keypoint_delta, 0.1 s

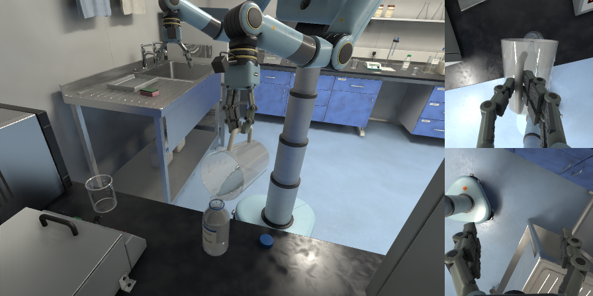R -180 209 963, 4 97 -22, -98 1 -18, 104. L 50 240 496, 2 94 -35, -82 21 53, 11. Camera 557, 2 51 86, 100 -4 0

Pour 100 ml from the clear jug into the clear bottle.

R500500500 L510508514500493483483497495
